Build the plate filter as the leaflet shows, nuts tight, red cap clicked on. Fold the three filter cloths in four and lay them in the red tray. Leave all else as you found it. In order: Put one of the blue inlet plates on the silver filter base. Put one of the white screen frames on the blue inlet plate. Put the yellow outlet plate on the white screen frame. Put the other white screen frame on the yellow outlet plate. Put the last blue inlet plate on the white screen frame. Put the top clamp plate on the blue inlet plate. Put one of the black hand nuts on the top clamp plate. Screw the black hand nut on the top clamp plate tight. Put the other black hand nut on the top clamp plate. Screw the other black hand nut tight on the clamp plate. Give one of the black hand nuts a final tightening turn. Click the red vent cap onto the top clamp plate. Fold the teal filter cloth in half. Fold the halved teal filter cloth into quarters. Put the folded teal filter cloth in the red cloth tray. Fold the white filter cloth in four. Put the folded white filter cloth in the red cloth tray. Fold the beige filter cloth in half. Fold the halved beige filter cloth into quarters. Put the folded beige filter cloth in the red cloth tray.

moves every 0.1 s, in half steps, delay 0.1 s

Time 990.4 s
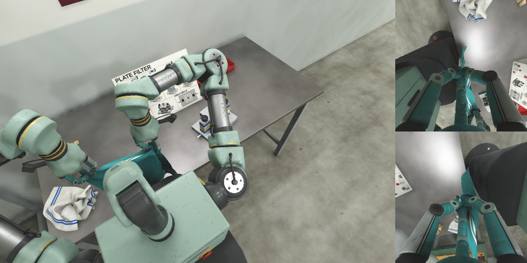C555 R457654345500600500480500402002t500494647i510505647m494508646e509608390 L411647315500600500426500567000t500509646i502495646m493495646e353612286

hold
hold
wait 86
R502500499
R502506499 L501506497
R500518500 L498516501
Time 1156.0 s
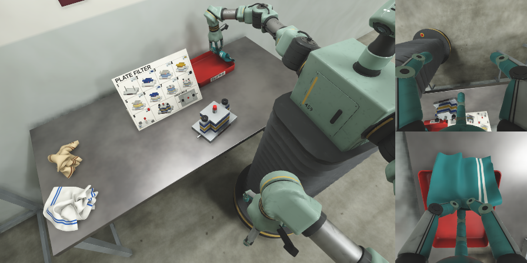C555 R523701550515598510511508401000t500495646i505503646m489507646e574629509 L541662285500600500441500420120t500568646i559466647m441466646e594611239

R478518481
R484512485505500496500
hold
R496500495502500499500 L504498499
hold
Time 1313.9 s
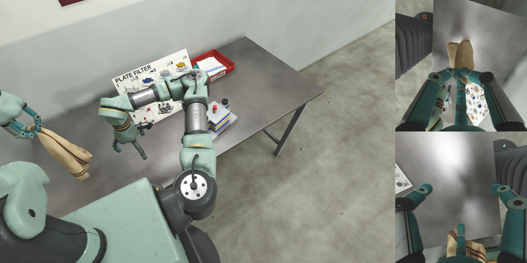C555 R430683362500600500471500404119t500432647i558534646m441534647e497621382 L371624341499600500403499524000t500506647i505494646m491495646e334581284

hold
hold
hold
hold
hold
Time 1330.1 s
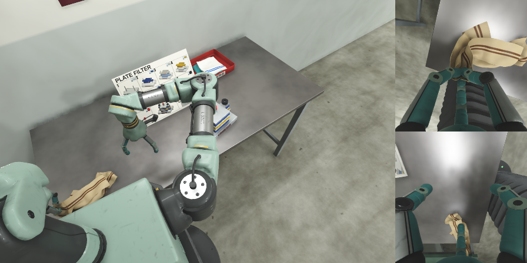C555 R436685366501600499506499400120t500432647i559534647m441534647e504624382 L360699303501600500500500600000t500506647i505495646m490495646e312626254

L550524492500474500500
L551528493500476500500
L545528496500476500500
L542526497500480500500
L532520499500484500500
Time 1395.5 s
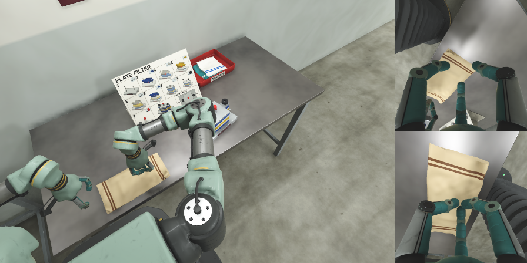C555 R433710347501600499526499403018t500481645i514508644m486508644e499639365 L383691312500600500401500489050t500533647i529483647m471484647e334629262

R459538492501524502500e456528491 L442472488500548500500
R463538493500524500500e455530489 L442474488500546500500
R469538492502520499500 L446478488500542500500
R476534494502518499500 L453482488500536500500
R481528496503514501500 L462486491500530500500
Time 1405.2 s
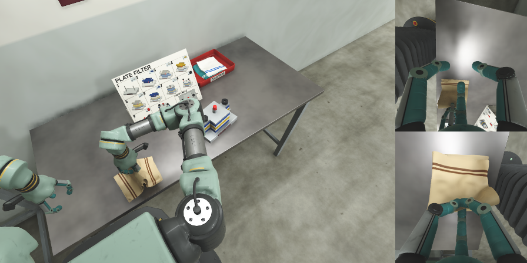C555 R424705346500600500505500400000t500493647i505500646m491507647e491637365 L368685309500600500404500529050t500533647i529483647m471484647e328621251

hold
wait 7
R502490499
R502480499
R502468499
R501456497
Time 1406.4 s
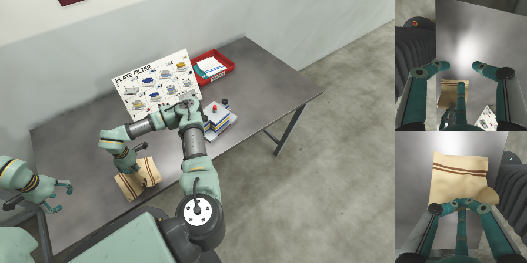C555 R424704346500600500505500400000t500493647i505500646m491507647e491636365 L368685309500600500404500529050t500533647i529483647m471484647e328621251

R501448497
R501440497
R502436499
R502434499
R504432500
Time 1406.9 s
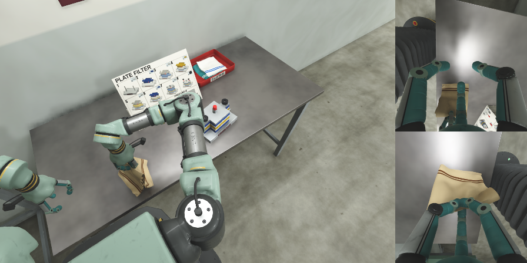C555 R424694346500600500506500400000t500493647i505500646m491507647e491629366 L368685309500600500404500529050t500533647i529483647m471484647e328621251

R504432500
R505434502
R506434504
R507436506
R507436508500502500500
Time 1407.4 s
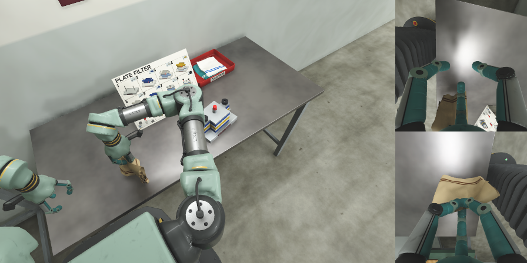C555 R424682347500600500506500400000t500493647i505500646m491507647e492623367 L368685309500600500404500529050t500533647i529483647m471484647e328621251

R510436509
R512438510500504500500
R513438512
R514438514500504500500
R515438516
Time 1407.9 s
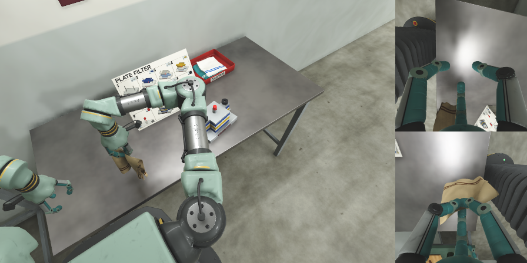C555 R426670349500600500504500400000t500493647i505500646m491507647e494615367 L368685309500600500404500529050t500533647i529483647m471484647e328621251

R517440517500504500500
R520440518
R520442520500504500500
R524440523
R524442525500504500500
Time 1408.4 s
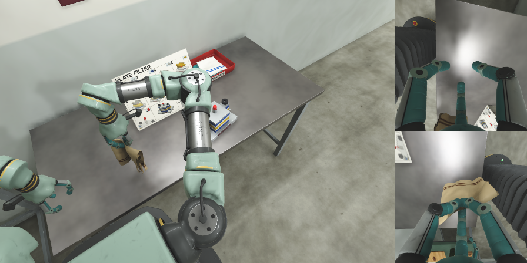C555 R429659353500600500502500400000t500493647i505500646m491507647e498607366 L368685309500600500404500529050t500533647i529483647m471484647e328621251

R525442527
R527444526500504500500
R524450525
R523456521
R518466519502502499500
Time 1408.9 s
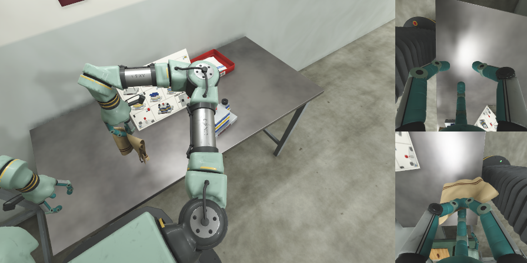C555 R434648359500600499499499400000t500493647i505500646m491507647e504600365 L368685309500600500404500529050t500533647i529483647m471484647e328621251

R514472514
hold
R505490502
hold
hold
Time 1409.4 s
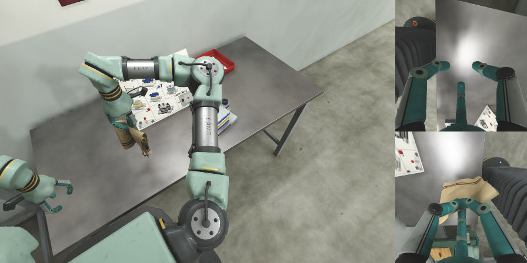C555 R436644361500600500499500400000t500493647i505500646m491507647e505597364 L368685309500600500404500529050t500533647i529483647m471484647e328621251

hold
hold
hold
hold
hold
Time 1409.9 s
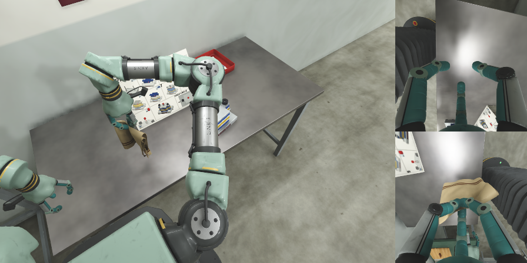C555 R436644361500600500499500400000t500493647i505500646m491507647e505597364 L368685309500600500404500529050t500533647i529483647m471484647e328621251

hold
hold
hold
hold
hold
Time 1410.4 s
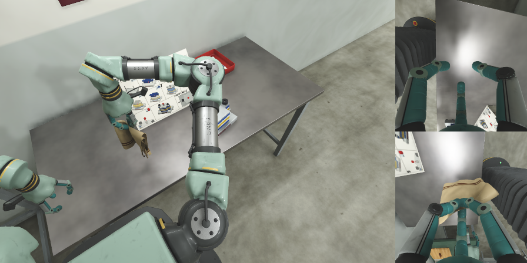C555 R436644361500600500499500400000t500493647i505500646m491507647e505597364 L368685309500600500404500529050t500533647i529483647m471484647e328621251

hold
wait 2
B499499501
B497496504
B495491509
B492486514
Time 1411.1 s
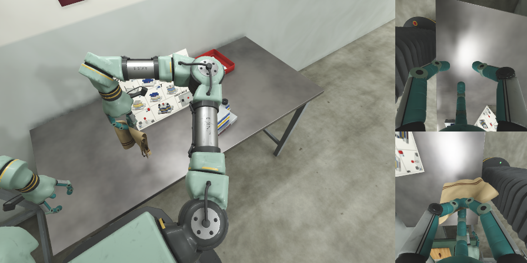C555 R436644361500600500499500400000t500493647i505500646m491507647e506597364 L368685309501600500404500529050t500533647i529483647m471484647e330621250

B488481519
B485477523
B483472528
B481468533
B478463537
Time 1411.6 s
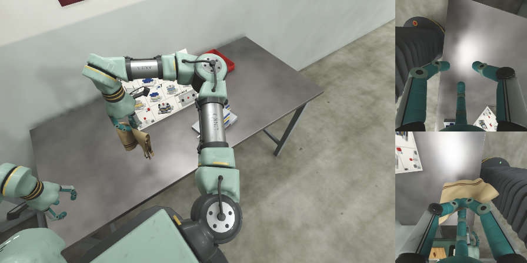C555 R440644359500600500507500400000t500493647i505500646m491507647e509597369 L376685302500600500402500521050t500533647i529483647m471484647e343621239

B475459541
B473455544
B471452548
B470448551
B468445555
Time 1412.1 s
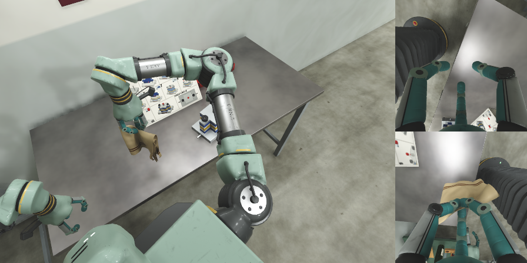C555 R447644357500600500522500402000t500493647i505500646m491507647e514597377 L392685290500600500400500506050t500533647i529483647m471484647e371621223

B466442558
B465439561
B464436563
B463435564
B462433566
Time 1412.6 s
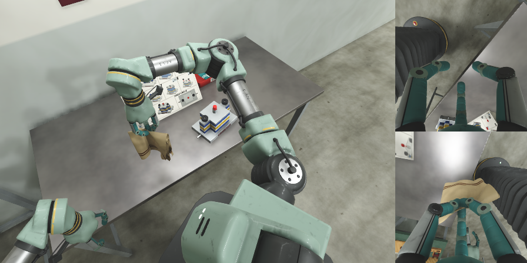C555 R456644355500600500542500409000t500493647i505501646m491507647e518597389 L417685279500600500401500485050t500533647i529483647m471484647e411621208

B461431568
B460430569
B460430569
B460429569
B460429570
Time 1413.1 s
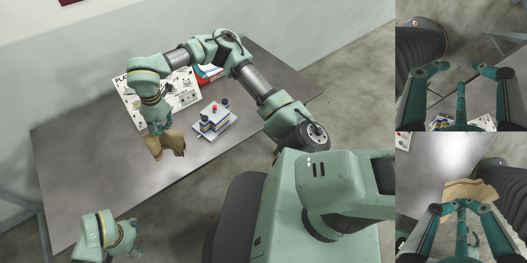C555 R468644356500600500562500421000t500493647i505501646m491507647e520597403 L448685273500600500407500462050t500533647i529483647m471484647e458621203

B460430570
B461430569
B461431568
Rm538477463 B462432566
B463435565
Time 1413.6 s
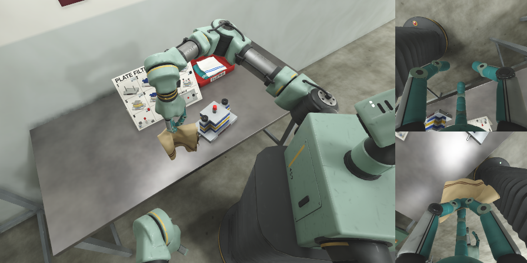C555 R479644360500600500579500439000t500493647i505501646m490506647e518597418 L480685274500600500419500441050t500533647i529483647m471484647e506621208

B464436563
B465439561
B466441558
B468445555
B469448552
